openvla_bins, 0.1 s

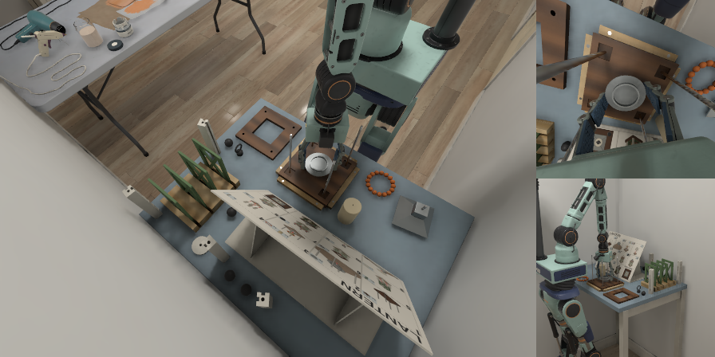R 147 -45 744, 5 54 84, 99 5 -9, 77. Base. Camera 698, -6 -46 -88

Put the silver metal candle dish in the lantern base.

128 129 129 128 128 128 126 128 128 128
